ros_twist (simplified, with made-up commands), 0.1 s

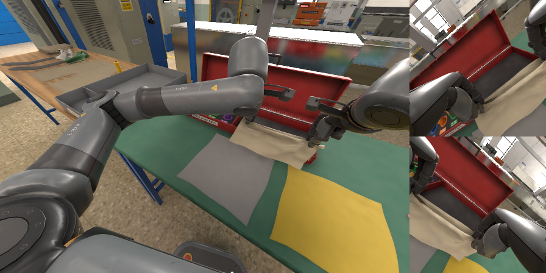R 455 -213 134, -1 0 -100, 95 -30 0, 0, tips 18 40 122, 24 56 124, 6 56 124, -14 43 57. L 518 -37 133, -1 0 -100, -96 28 1, 0, tips 16 -37 123, 24 -52 124, 6 -51 124, -14 -43 57. Base. Head 14 46. Camera 128 20 420, 68 17 -72, 25 -97 0

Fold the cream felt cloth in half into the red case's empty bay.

right_twist: {linear: {x: 0.007, y: -0.002, z: -0.006}, angular: {x: 0.00, y: 0.00, z: 0.00}}
right_gripper: {position: 0.000}
right_thumb: {thumb_x: 0.000, thumb_y: 0.000, thumb_z: 0.000}
right_index: {index_x: 0.000, index_y: 0.000, index_z: 0.000}
right_middle: {middle_x: 0.000, middle_y: 0.000, middle_z: 0.000}
right_ring: {ring_x: 0.000, ring_y: 0.000, ring_z: 0.000}
left_twist: {linear: {x: 0.011, y: -0.005, z: -0.006}, angular: {x: 0.00, y: 0.00, z: 0.00}}
left_gripper: {position: 0.000}
left_thumb: {thumb_x: 0.000, thumb_y: 0.000, thumb_z: 0.000}
left_index: {index_x: 0.000, index_y: 0.000, index_z: 0.000}
left_middle: {middle_x: 0.000, middle_y: 0.000, middle_z: 0.000}
left_ring: {ring_x: 0.000, ring_y: 0.000, ring_z: 0.000}
cmd_vel: {linear: {x: 0.000, y: 0.000}, angular: {z: 0.00}}
head: {pan: 0.00, tilt: 0.00}
